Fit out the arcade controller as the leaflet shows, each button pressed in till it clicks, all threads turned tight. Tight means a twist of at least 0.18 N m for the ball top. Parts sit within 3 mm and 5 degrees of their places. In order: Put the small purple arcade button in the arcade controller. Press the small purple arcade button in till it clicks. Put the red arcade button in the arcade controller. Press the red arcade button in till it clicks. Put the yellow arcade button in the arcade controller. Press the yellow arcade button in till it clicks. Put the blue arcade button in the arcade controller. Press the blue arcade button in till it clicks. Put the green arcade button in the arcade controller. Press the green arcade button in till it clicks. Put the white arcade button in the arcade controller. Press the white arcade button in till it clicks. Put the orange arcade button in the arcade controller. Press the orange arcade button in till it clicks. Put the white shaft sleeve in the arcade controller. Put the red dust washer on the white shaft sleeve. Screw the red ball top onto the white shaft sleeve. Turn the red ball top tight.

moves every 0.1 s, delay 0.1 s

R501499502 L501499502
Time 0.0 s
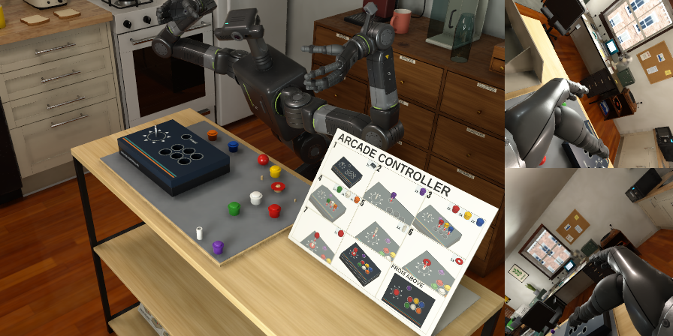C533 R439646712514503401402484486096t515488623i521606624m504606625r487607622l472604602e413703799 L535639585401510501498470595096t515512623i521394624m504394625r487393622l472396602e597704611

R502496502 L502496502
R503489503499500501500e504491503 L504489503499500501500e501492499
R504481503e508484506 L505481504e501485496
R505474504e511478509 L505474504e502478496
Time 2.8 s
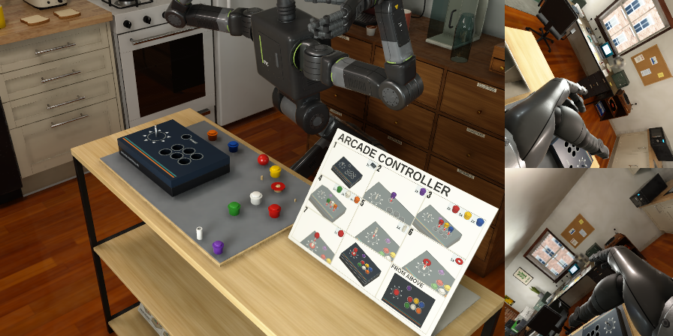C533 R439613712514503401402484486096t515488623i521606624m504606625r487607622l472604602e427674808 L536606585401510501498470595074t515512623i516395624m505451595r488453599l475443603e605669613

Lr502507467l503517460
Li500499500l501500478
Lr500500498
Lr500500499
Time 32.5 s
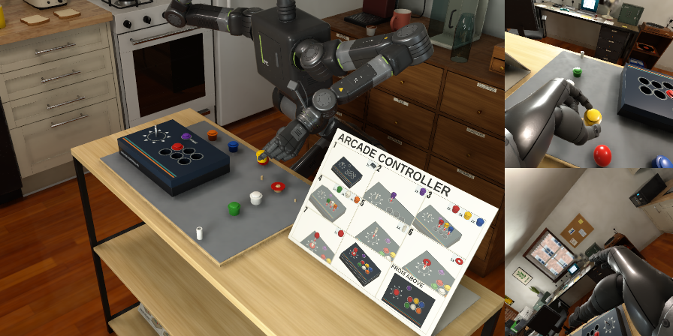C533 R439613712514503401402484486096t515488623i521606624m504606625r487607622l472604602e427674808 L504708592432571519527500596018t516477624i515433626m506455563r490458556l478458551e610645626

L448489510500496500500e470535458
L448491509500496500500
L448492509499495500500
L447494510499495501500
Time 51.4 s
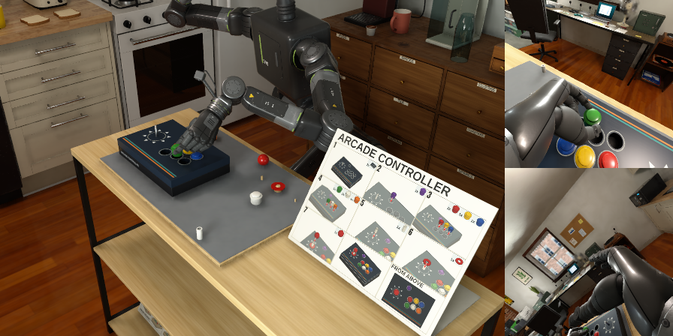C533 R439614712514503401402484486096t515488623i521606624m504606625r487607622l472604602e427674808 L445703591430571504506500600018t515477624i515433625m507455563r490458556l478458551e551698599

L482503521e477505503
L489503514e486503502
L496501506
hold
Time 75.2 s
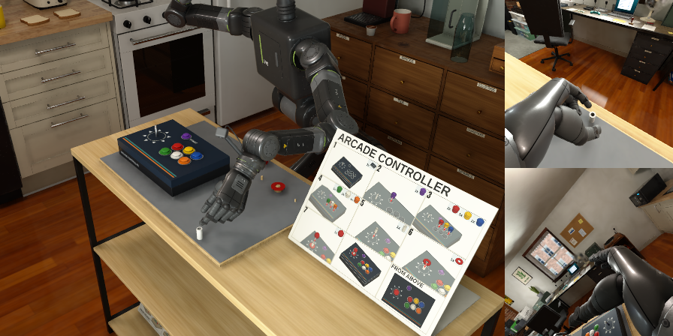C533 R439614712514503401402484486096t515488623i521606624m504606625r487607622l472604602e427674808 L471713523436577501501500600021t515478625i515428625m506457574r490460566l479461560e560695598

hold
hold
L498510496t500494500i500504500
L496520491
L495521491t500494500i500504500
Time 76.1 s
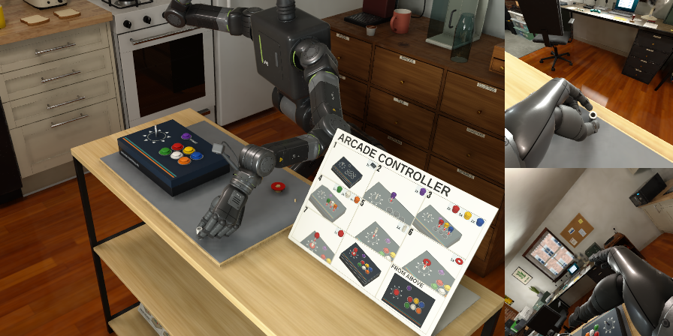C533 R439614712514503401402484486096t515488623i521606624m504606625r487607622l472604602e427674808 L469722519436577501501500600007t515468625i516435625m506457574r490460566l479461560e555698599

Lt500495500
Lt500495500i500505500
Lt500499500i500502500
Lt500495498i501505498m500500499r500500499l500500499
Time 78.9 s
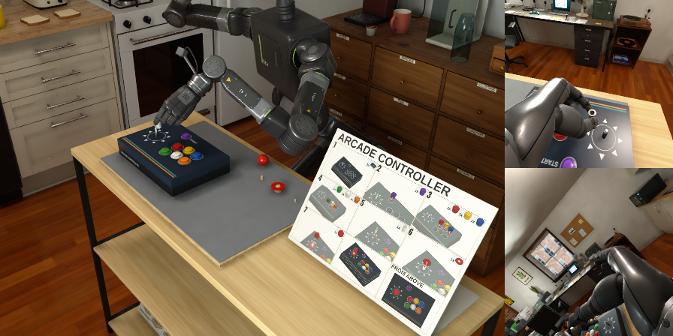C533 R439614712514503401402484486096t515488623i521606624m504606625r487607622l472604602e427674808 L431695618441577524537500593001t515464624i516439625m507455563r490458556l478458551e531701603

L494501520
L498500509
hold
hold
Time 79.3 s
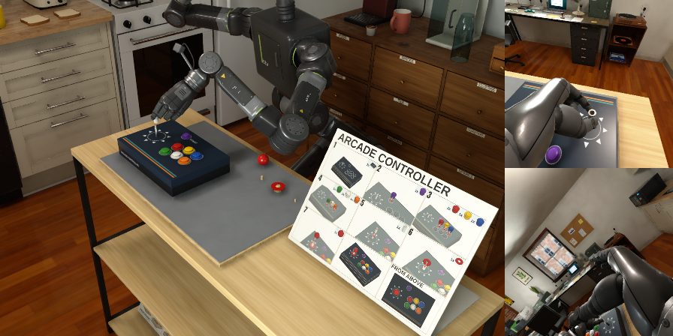C533 R439614712514503401402484486096t515488623i521606624m504606625r487607622l472604602e427674808 L429695623441577525538500593001t515464624i516439625m507455563r490458556l478458551e527701605

hold
hold
L501499499
hold
hold
L501499500
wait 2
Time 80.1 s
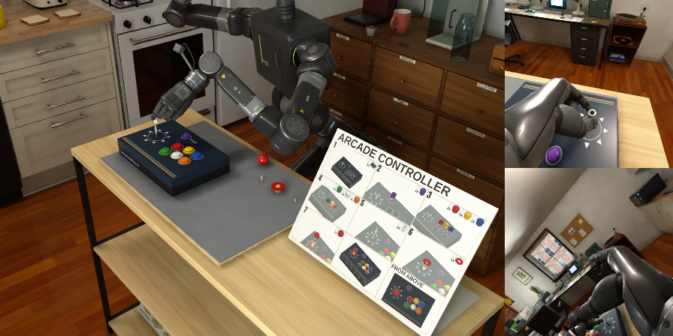C533 R439614712514503401402484486096t515488623i521606624m504606625r487607622l472604602e427674808 L429696623441577525538500593001t515464624i516439625m507455563r490458556l478458551e527701605

L500502500
L500505500
L500507500
L500509500t503490497r499499500
L501512500
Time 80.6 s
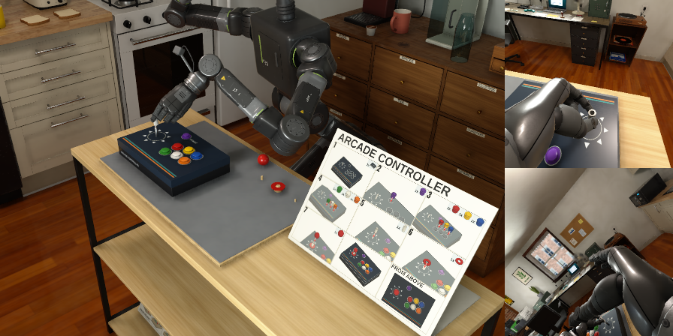C533 R439614712514503401402484486096t515488623i521606624m504606625r487607622l472604602e427674808 L429698623441577525538500592001t515464624i516439625m507455563r490458556l478458551e528703605

L501515500
L501517500
L501517501
L501510501
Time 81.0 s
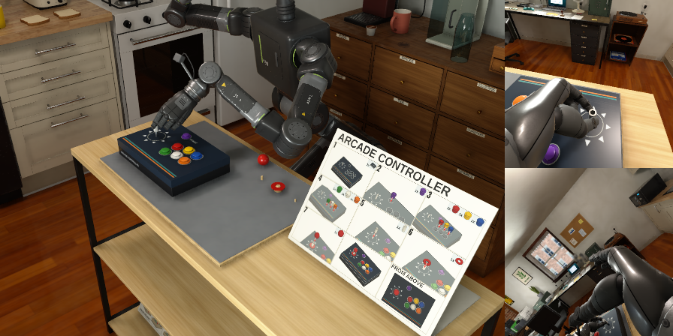C533 R439614712514503401402484486096t515488623i521606624m504606625r487607622l472604602e427674808 L429705622441577525538500593001t517464624i516440625m507455563r490457556l478458551e531707606

L501502501499500501500
hold
hold
L501499500
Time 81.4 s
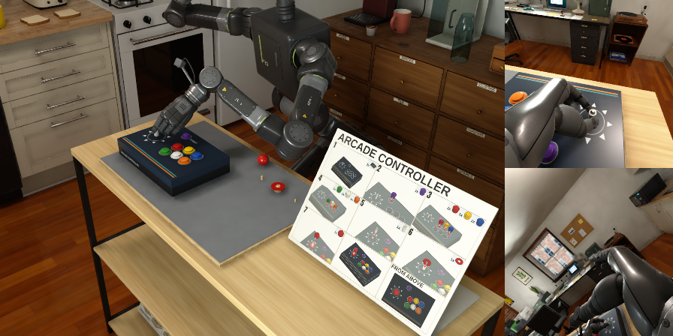C533 R439614712514503401402484486096t515488623i521606624m504606625r487607622l472604602e427674808 L429706623440576524538501593001t517464624i516440625m507455563r490457556l478458551e531707606

Lt500491497i501508497
Lt499503501i499495502m500500501
Lt499520503i499477503m500499503r500501502l500500501
Lt498537501i498460499m500503506r500502506l501501504
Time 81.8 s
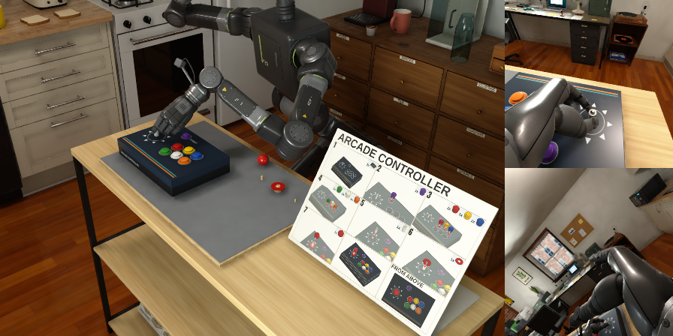C533 R439614712514503401402484486096t515488623i521606624m504606625r487607622l472604602e427674808 L429706623440576524538501592004t516465625i515437626m507455564r490457556l478458551e531707606

Lt500540499i500471499m500501506r500502508l501503504
Lt500528497i501478496m499500506l500501503
Lt500516496i501490497m499499506r500499503l500500502
Lt500507498r500500502l500500502
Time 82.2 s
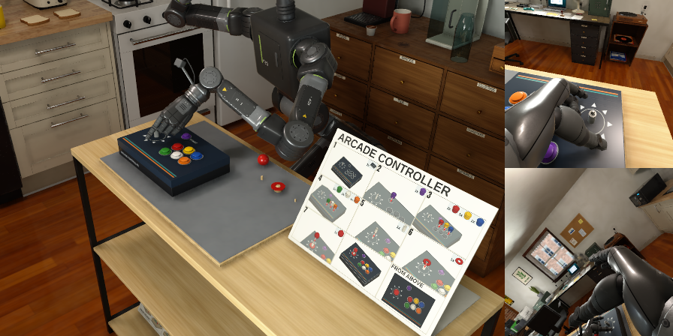C533 R439614712514503401402484486096t515488623i521606624m504606625r487607622l472604602e427674808 L429707623440576524538501592065t515508624i515398625m506456571r490459564l478460556e531707606

Lm500500502
Ll500500502
Lr500501501l501500502
L506496498500501499500t500493501i500505500
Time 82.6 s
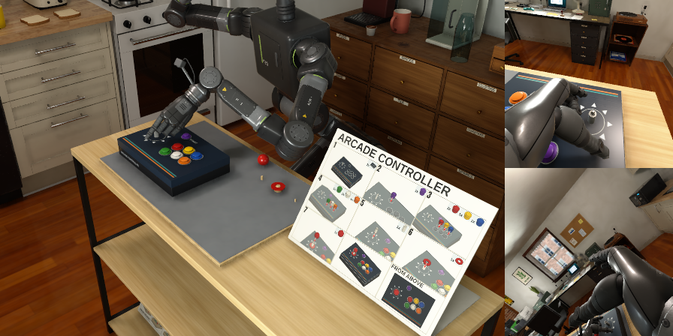C533 R439614712514503401402484486096t515488623i521606624m504606625r487607622l472604602e427674808 L429707623440576524538501592070t515512623i515399625m506456574r490459566l478461558e531707606

L514490494t500489501i500510500e511491492
L526488487498500497500t500487501i500509500l500500501e521487488
L539492481497501494500t500489498i500505498
L547496478496502492500t500489492i500507490
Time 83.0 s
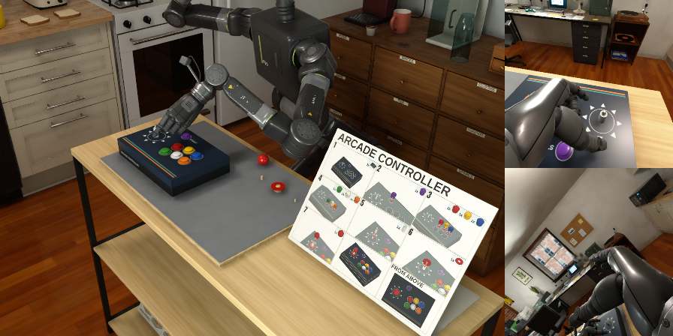C533 R438614712514503401402484486096t515488623i521606624m504606625r487607622l472604602e427674808 L438703618444580523539501592050t516498624i515410626m506456574r490460566l478461560e540703602

L551499476496502491500t500490491i500508491
L552502476495502490500t500491499i500507501m500500499r500500498l501500499
L551503476494502489500t500501500i500499498m501500500r500500499l501500500
L551503476494502488500t499500495i500501495m500501500
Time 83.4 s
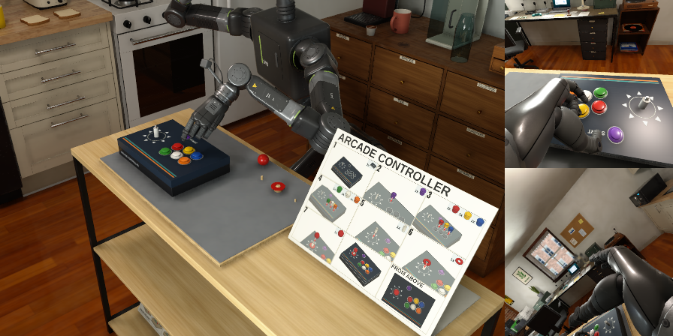C533 R439614712514503401402484486096t515488623i521606624m504606625r487607622l472604602e427674808 L460705608456588518542502591035t516487620i515418621m506456574r490460565l479461559e560695598

L552503475494502487500t500494496i501507496m500500499r500500499l500500499
L551504476494502487500t501483496i502516498m500500497r500500497l500500497
L551505476494503487500t500501497i500498498m500500501r500500501l500500501
L551506476494503488500t500500499i500500498m500500499r500499500l500500501
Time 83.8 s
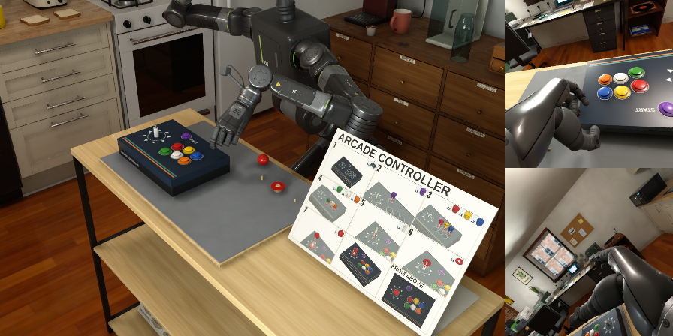C533 R439614712514503401402484486096t515488623i521606624m504606625r487607622l472604602e427674808 L482707597473596512545502589021t516478614i517428616m506457572r490460564l479461558e582680600

L550506475495502488500t499510498i498490498m500500502r500500502l500500502
L550508475495502488500t500502500i500499500m500499500e541450526
L549509474495502489500t500496499i500504499m500500498r500500498l500500498e534457528
L546511474495502491500t500502499i500498499m500500501r500500501l501500500e528465527
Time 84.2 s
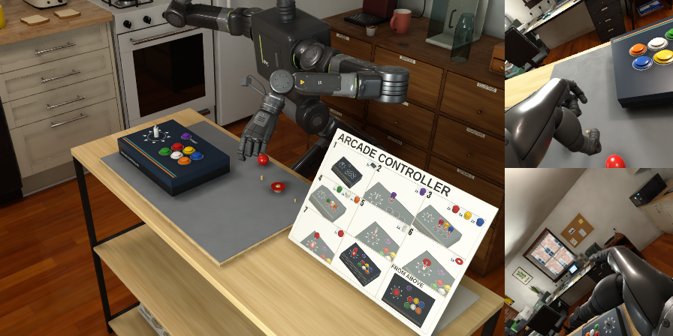C533 R439614712514503401402484486096t515488623i521606624m504606625r487607622l472604602e427674808 L503711586489599505548501588030t515484613i516422614m506456573r490460565l478461559e600659611

L542512474496501492500r500500501
L533514477496501493500m500500502l500500501
L522516481i500498499
L511513487499500497500
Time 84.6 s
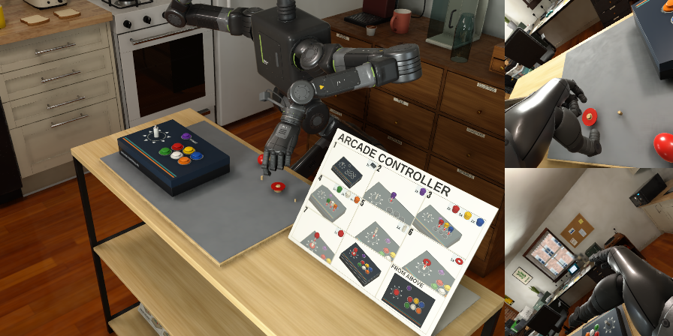C533 R439613712514503401402484486096t515488623i521606624m504606625r487607622l472604602e427674808 L518717576499600500550501587035t515487612i515419613m506456574r490460566l478461559e605651618

hold
hold
hold
hold
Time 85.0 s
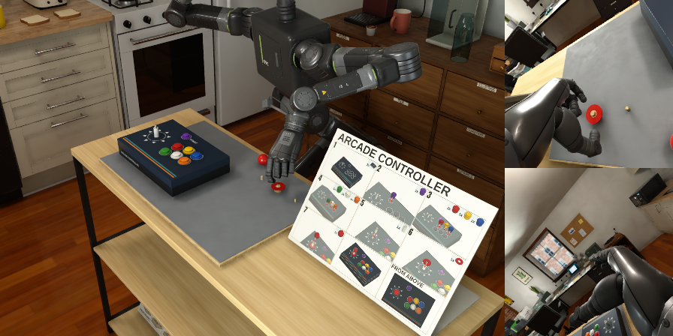C533 R439614712514503401402484486096t515488623i521606624m504606625r487607622l472604602e427674808 L519719575500600500549500587035t515488612i515418612m506456574r490460566l478461559e605651618

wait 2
L499499501
L498499501
hold
L499499501
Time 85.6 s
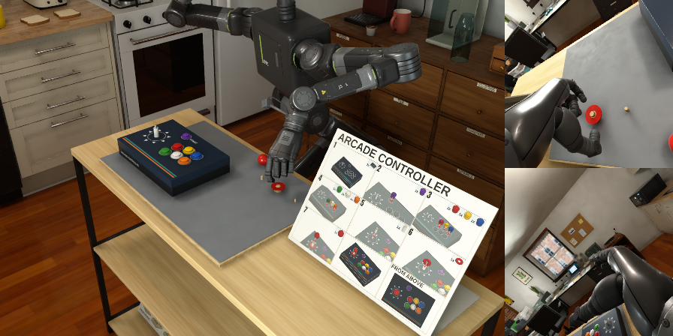C533 R439613712514503401402484486096t515488623i521606624m504606625r487607622l472604602e427674808 L518719575500600500549500587035t515488612i515418612m506456574r490460566l478461559e605651617

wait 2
L500506494t501495495i501505495
L500514487
L501518488
L501516494t500497498i500503499
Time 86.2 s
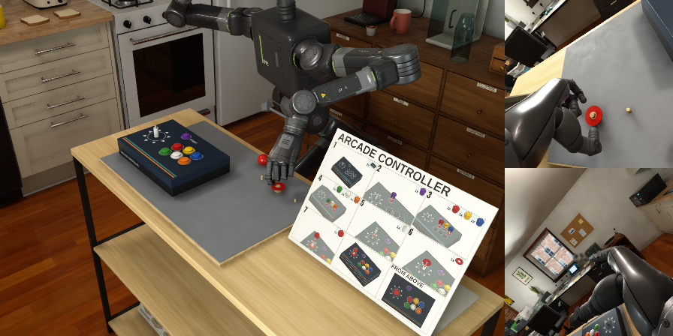C533 R439613712514503401402484486096t515488623i521606624m504606625r487607622l472604602e427674808 L519723572500600500549500587028t516483607i516423608m506456574r490460566l478461559e604653615

L500509499t501495499i501505500
hold
L500499501i501505500
Lt500499500i500505500
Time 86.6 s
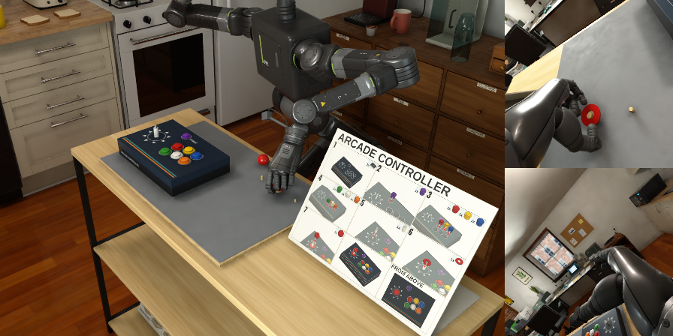C533 R439613712514503401402484486096t515488623i521606624m504606625r487607622l472604602e427674808 L519726571500600500549500587022t517479606i517428608m506456574r490460566l478461559e603654615

Lt499503500i500505500
Lt500501500i500501500
Lt500497499i500502498m500500498r500499498l501500499
L500495501t500494499i500504498m500500497r500500497l501500497
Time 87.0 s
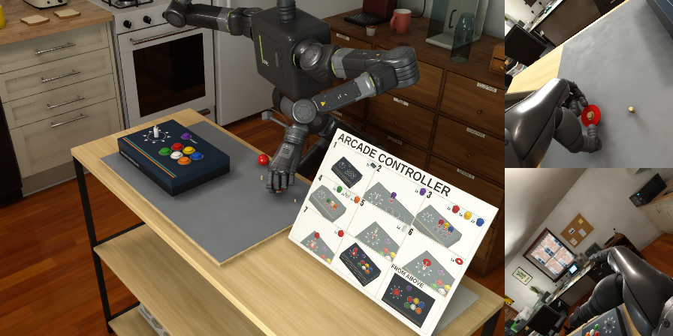C533 R439613712514503401402484486096t515488623i521606624m504606625r487607622l472604602e427674808 L519726571500600500549500587022t516480606i517431608m506456574r490460566l478461559e603654615

L500487501i501505498m500500497r500500497
L493480504t500494499i501508498m500500497r500500497l501500497
L482476511500501500500t500494498m500500497r500500497
L469477519500502500500m500500497r500500497l500500498
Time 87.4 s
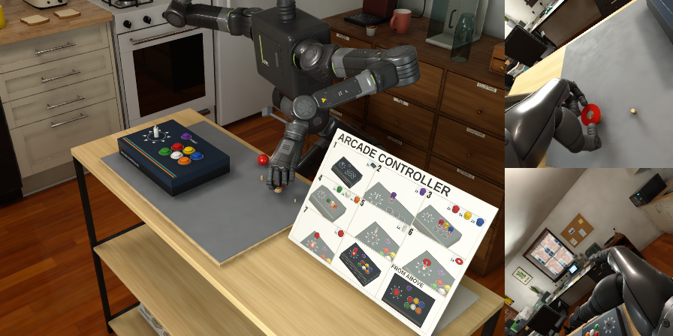C533 R439613712514503401402484486096t515488623i521606624m504606625r487607622l472604602e427674808 L517721572500600500549500587021t517479607i517430608m506456570r490460562l479461556e603654614

L458480524500503500500m500500497r500500497l500500498
L451484528500503500500
L450485529500503500500m500500497r500499497l500499498
L451487529500504500500
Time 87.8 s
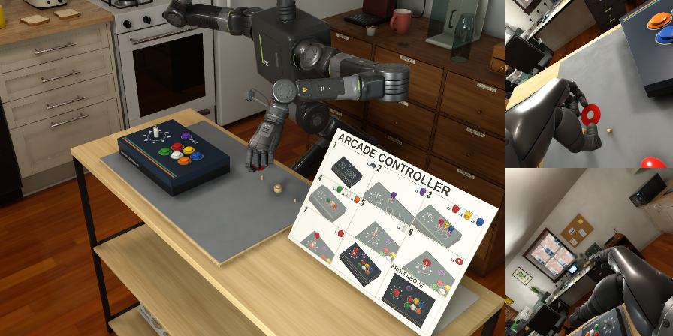C533 R439614712514503401402484486096t515488623i521606624m504606625r487607622l472604602e427674808 L500713581500600500553500585020t517479607i517430608m506456567r490460559l479460554e590672603

L450487529500504500500m500500497l500499498e432561480
L450488529500504500500
L449487531499504500500m500499498r500499499l500499499
L450488531499504500500
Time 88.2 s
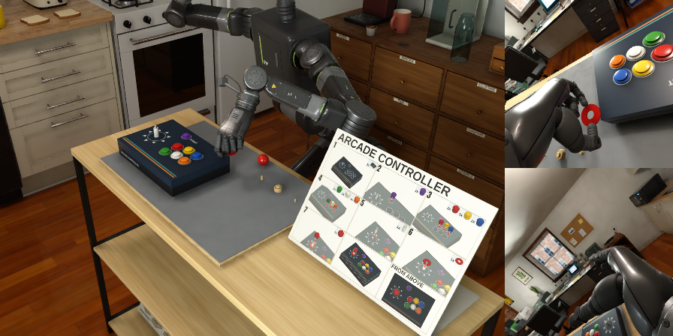C533 R439614712514503401402484486096t515488623i521606624m504606625r487607622l472604602e427674808 L479708593500600500558500582021t517479607i517430608m506456564r490459557l478459552e561692597

L450489531500504500500
L450489530500505500500r499498499e442496506
L451490530500505500500e447488508
L452490529500504500500e451483509
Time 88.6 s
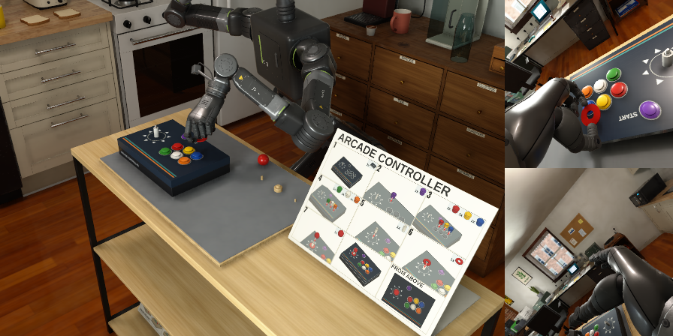C533 R438614712514503401402484486096t515488623i521606624m504606625r487607622l472604602e427674808 L458704605500600500563500578021t517479607i517430608m506455563r490458556l478459551e535693600

L451492530500503500500e451486513
L452492528500503501500
L456495526500503501500
L465500521
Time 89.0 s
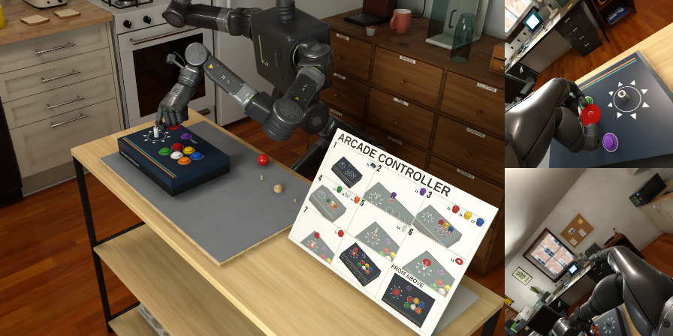C533 R438614712514503401402484486096t515488623i521606624m504606625r487607622l472604602e427674808 L437701617501600500566499575021t517479607i517430608m506455563r490457556l478458551e516688606

L475505516499502501500
L485507510
L494504504
hold
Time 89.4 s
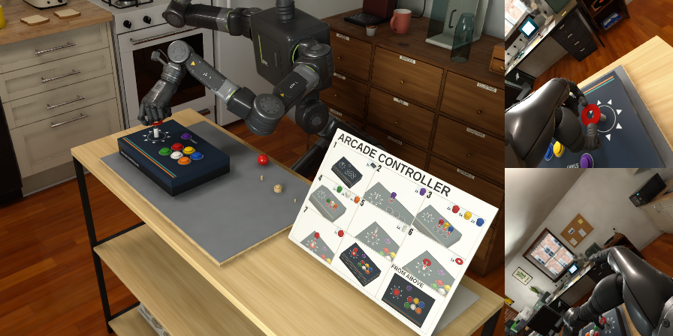C533 R438614712514503401402484486096t515488623i521606624m504606625r487607622l472604602e427674808 L427703622500600499568500573021t517479607i517430608m506455563r490457556l478458551e509688610

hold
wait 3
L502499500
L503499500
hold
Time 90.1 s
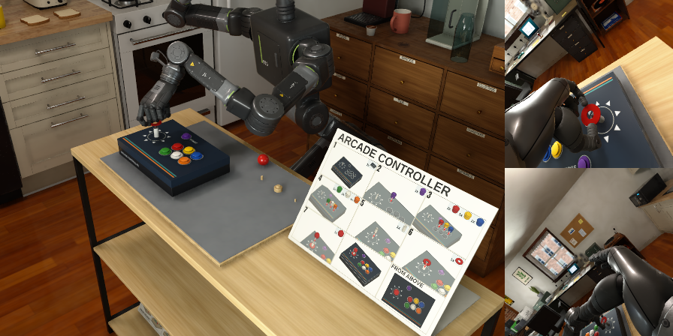C533 R438614712514503401402484486096t515488623i521606624m504606625r487607622l472604602e427674808 L428703622500600499568501573021t517479607i517430608m506455563r490457556l478458551e509689610

hold
hold
L501504498505500505500
L502509497510500510500
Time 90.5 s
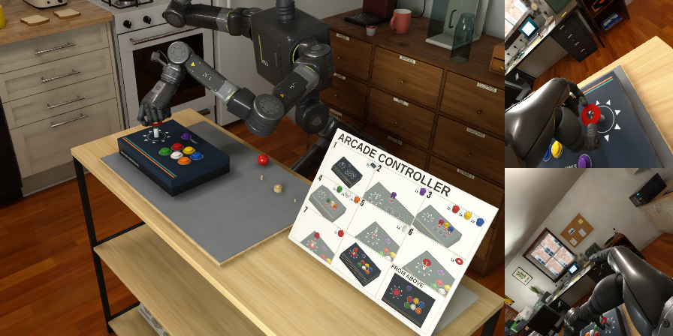C533 R438614712514503401402484486096t515488623i521606624m504606625r487607622l472604602e427674808 L428704622498600502568500573021t517479607i517430608m506455563r490457556l478458551e511690610

L504509496513500513500
L504506497513500514500
L503503498508500509500
L501502500
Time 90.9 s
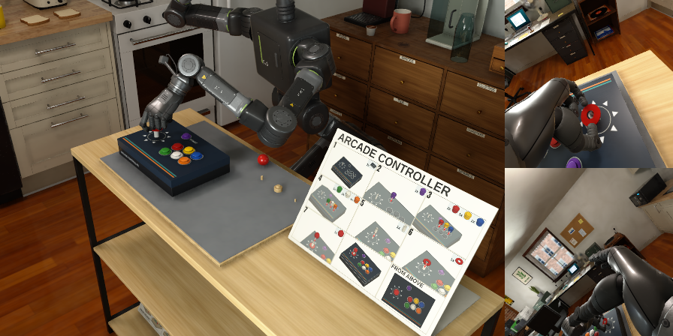C533 R439614712514503401402484486096t515488623i521606624m504606625r487607622l472604602e427674808 L428707622481597517568500573021t517479607i517430608m506455563r490457556l478458551e520697606

L499500502
L499500503498500498500
L499500503494500494500
L500500502491499490500
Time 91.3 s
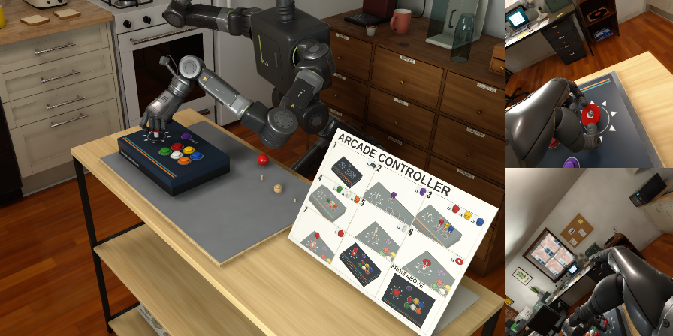C533 R439614712514503401402484486096t515488623i521606624m504606625r487607622l472604602e427674808 L428708622484598514568500573021t517479607i517430608m506455563r490457556l478458551e518697607

L499499501489499489500
L499498500490500489500
L500499500493500493500
L501499500496500496500e496493501
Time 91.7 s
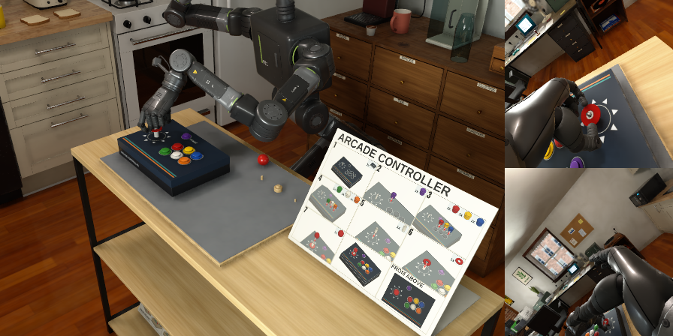C533 R438614712514503401402484486096t515488623i521606624m504606625r487607622l472604602e427674808 L427708622499600501567500574021t517479607i517430608m506455563r490457556l478458551e511692610

L502499500
hold
hold
hold
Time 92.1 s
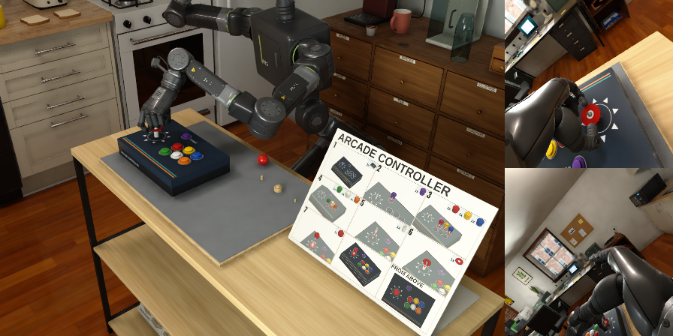C533 R439614712514503401402484486096t515488623i521606624m504606625r487607622l472604602e427674808 L428708622500600500567500574021t517479607i517430608m506455563r490457556l478458551e511691610

L501502501
L501505501
L501508500
L501510500
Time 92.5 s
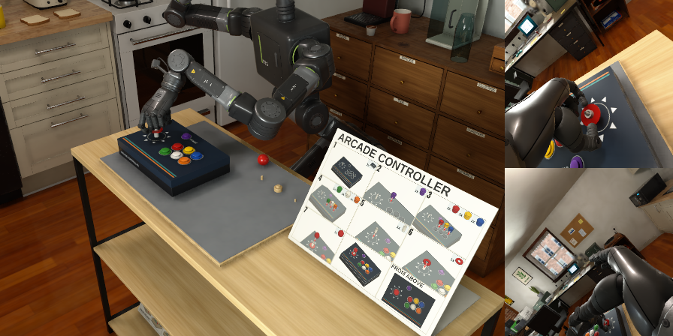C533 R438614712514503401402484486096t515488623i521606624m504606625r487607622l472604602e427674808 L428710622500600500567500574021t517479607i517430608m506455563r490457556l478458551e511692610

L501511500
L501511500
L501506500
hold
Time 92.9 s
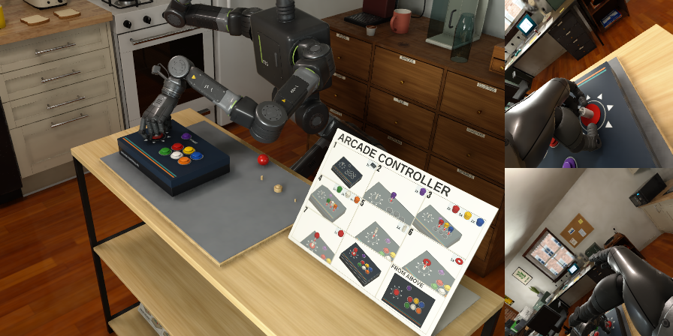C533 R438614712514503401402484486096t515488623i521606624m504606625r487607622l472604602e427674808 L428714622500600500567500574021t517479607i517430608m506455563r490457556l478458551e512694610

Lt499495498i501507498
Lt499496497i501506498
Lt499496498
Lt500498499i501503499
